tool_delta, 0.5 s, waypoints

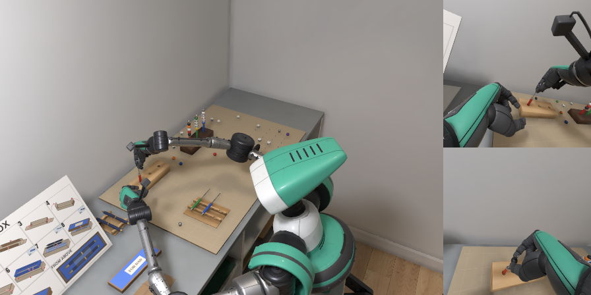R -325 947 1201, -27 96 2, -48 -15 86, 2, tips 15 34 124, 16 59 125, 7 44 65, -10 41 58, -21 41 52. L -293 965 1067, 27 50 82, 93 9 -36, 11, tips 15 -28 125, 15 -66 125, 6 -43 74, -10 -41 66, -22 -39 60. Base. Camera 1092, 0 58 81, 100 -1 0

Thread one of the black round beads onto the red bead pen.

R490498539500500500498t501507498i501493498m500500500r500501499l500500500 L500500500500500500501t500500500i500500500m500500499l501500499 B500500500
